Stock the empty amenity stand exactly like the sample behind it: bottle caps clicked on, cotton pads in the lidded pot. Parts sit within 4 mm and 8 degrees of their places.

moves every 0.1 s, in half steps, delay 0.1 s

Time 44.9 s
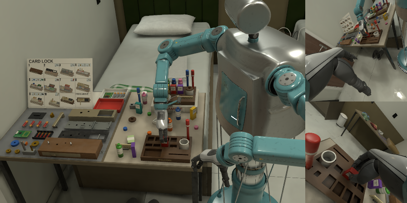C534 R493739541499600501487501401023t515527625i524565625m507564625e507671633 L532699440500600500572500431096t515512623i521394624m504394625e617647406

R504448520t500489500i500512500m500513500
R506442546500502500500t501491500i500510500e518456549
R511444572500504500500m500506500e535450569
R511452590500510500500e556452581
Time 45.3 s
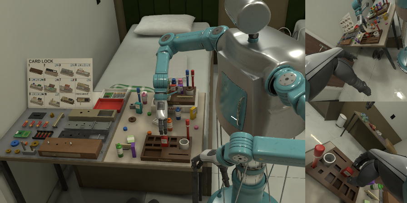C534 R494727550499600501485501401044t515517625i524576625m507577625e511662642 L532699440500600500572501431096t515512623i521394624m504394625e617647406

R508462600500514500500t500499500e571452582
R504472605501520498500
R500478607499524497500
R495482609498524499500
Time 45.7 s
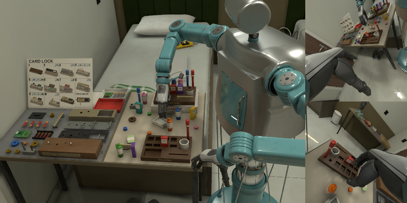C534 R495720575500600500469500405045t515517625i524577625m507577625e528652659 L532699440500600500572501431096t515512623i521394624m504394625e617647406

R492484610500524500500
R489490608501526498500
R484494608501526498500
R479496610500526500500e573470520
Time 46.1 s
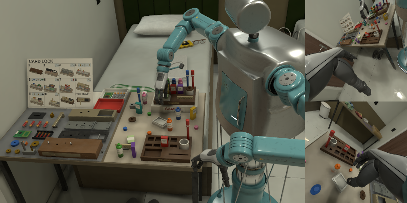C534 R493718596500600500454500411045t515517625i524577625m507577625e546643667 L532699440500600500572501431096t515512623i521394624m504394625e617647406

R474500610500526500500
R472504607500526500500
R470508606501526498500
R465510606502526501500
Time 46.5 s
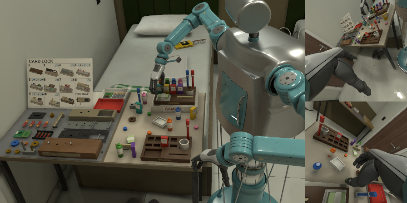C534 R487718619500600500438500422045t515517625i524577625m507577625e557639670 L532699440500600500572500431096t515512623i521394624m504394625e617647406

R462516604502526501500
R459522600500526500500
R456526597500526500500
R453532595500524500500
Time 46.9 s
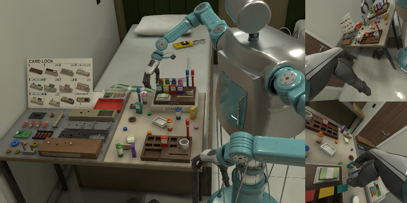C534 R479722640500600500424500435045t515517625i524577625m507577625e557640670 L532699440500600500572500431096t515512623i521394624m504394625e617647406

R451540590502520501500
R453550582502514501500
R456562572502508501500
R463566553502504501500
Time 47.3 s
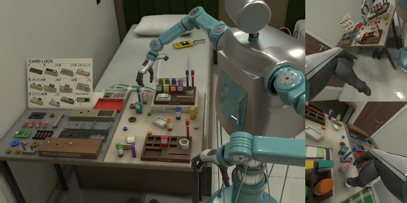C534 R469733658500600499417500444045t515517625i524577625m507577625e546646667 L532699440500600500572500431096t515512623i521394624m504394625e617647406

R474564534
R487548518
R496532507
R500518500
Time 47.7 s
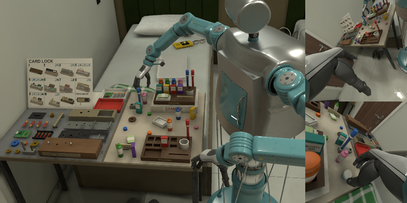C534 R465744663500600500417500444045t515517625i524577625m507577625e536650664 L532699440500600500572500431096t515512623i521394624m504394625e617647406

hold
hold
hold
R500504500
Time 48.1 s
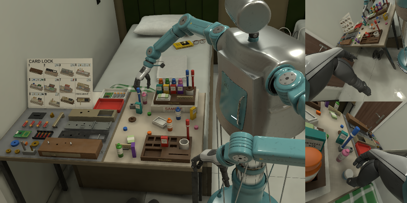C534 R465744663500600500417500444045t515517625i524577625m507577625e536651663 L532699440500600500572500431096t515512623i521394624m504394625e617647406

R500512500e501512498
R500520500e496518498
R500524500t500502500i500499500m500499500e497524496
R502524501t500506500i500495500m500495500e502524496
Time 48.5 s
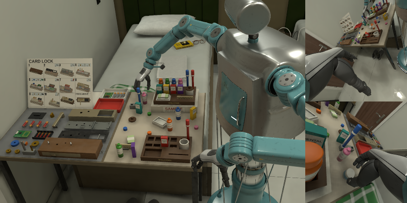C534 R465748663500600500417500444045t515517625i524577625m507577625e536654663 L532699440500600500572500431096t515512623i521394624m504394625e617647406

R502522501
R499512502t500505500i500495500m500495500
Rt500504500i500495500m500495500
R500500500t500504500i500495500m500495500
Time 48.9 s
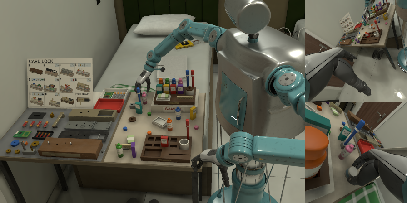C534 R465751663500600500417500444033t515523625i524570625m507571625e536657662 L532699440500600500572500431096t515512623i521394624m504394625e617647406

Rt500505500i500495500m500495500
Rt499500500i500499500m500495500
Rt500502500i500499500m500499500
Rt500505498i500498499m500499499
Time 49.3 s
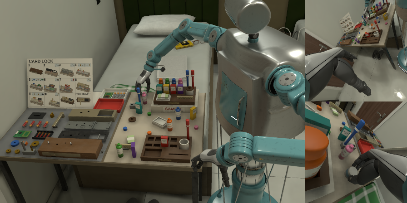C534 R465750663500600500417500444029t515523625i524568626m507567626e536657663 L532699440500600500572500431096t515512623i521394624m504394625e617647406

R500494500t500507498
R500484500i500497499m500498499
R500464500m500497499
R501444498t501505500i499496500
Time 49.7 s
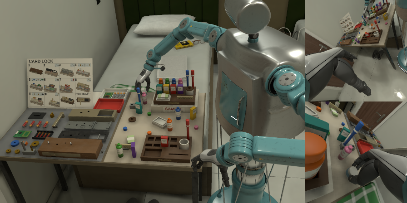C534 R465747663500600500417500444027t515525624i524568625m507568625e537654663 L532699440500600500572500431096t515512623i521394624m504394625e617647406

R504430487500498500500
R511424470498494499500
R521428448498486499500
R530438430500480500500
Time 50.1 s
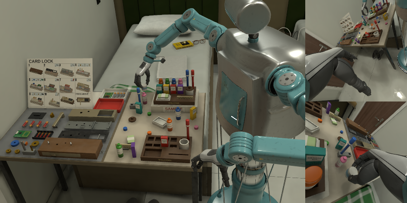C534 R468732657500600500420500440027t515525625i524567626m507567625e542642666 L532699440500600500572500431096t515512623i521394624m504394625e617647406

R535452417500474500500
R536464409498470499500
R536472404498466499500
R539480403498464499500
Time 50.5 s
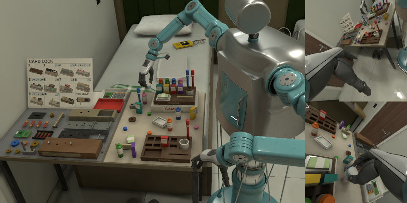C534 R475723638500600500434500425027t515525625i524567626m507567625e546633667 L532699440500600500572500431096t515512623i521394624m504394625e617647406

R539486403498464499500
R540490401498464499500
R539492399498462499500
R539496399500462500500
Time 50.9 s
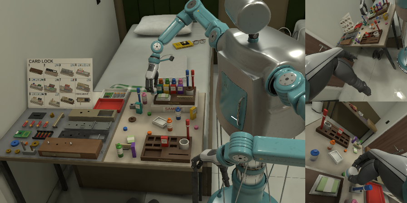C534 R484720617500600500457500410027t515525625i524567626m507567625e545633666 L532699440500600500572500431096t515512623i521394624m504394625e617647406

R540500401500464500500
R541502400498464499500
R541504400498464499500
R540506401498464499500
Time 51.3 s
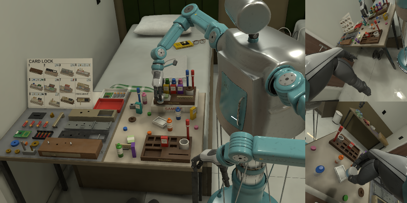C534 R493721595500600500483500401027t515525625i524567626m507567625e539642665 L532699440500600500572500431096t515512623i521394624m504394625e617647406

R538508401500464500500
R538510401500464500500
R540514401498464499500
R540514401498464499500
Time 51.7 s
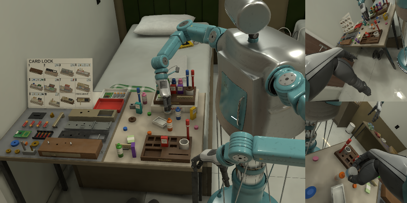C534 R501723574500600500509500400027t515525625i524567626m507567625e531663659 L532699440500600500572500431096t515512623i521394624m504394625e617647406

R540518401500464500500
R539520403500468500500
R538524405499472502500
R538528410497478501500
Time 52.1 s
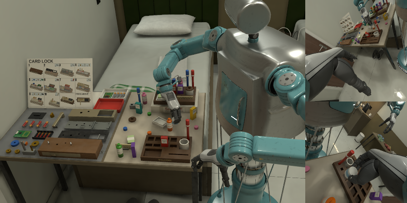C534 R509727553500600500533500406027t515525625i524567626m507567625e521682642 L532699440500600500572500431096t515512623i521394624m504394625e617647406

R533532420498486499500
R528532436500492500500
R518530455500496500500
R510524476
